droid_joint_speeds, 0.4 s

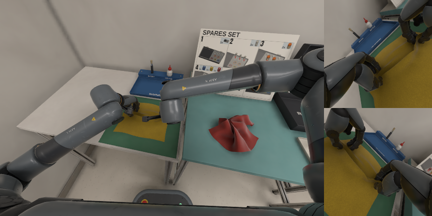R joints 91 48 -92 117 -129 70 -84, 465 5 768, 1 1 -100, 100 7 1, 0, tips 18 44 121, 25 59 124, 6 59 123, -14 43 56. L joints 15 53 -31 133 33 -78 39, 496 166 771, -4 3 -100, -95 30 4, 21, tips 18 -37 120, 26 -74 124, 6 -73 122, -13 -40 62. Torso joints 506. Base. Head 2 50. Camera 127 3 1257, 64 2 -77, 3 -100 0

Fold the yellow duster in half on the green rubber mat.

[0.00, 0.00, 0.00, 0.00, 0.01, 0.00, 0.00, 1.00, 0.000, 0.000, 0.000, 0.000, 0.000, 0.000, 0.000, 0.000, 0.000, 0.000, 0.000, 0.000, -0.01, 0.00, 0.03, 0.03, 0.00, -0.02, 0.04, 0.40, -0.004, 0.063, 0.009, 0.003, -0.030, 0.003, 0.000, -0.032, 0.007, 0.000, 0.000, 0.015, 0.000, 0.000, 0.000, 0.002, 0.00, 0.00]
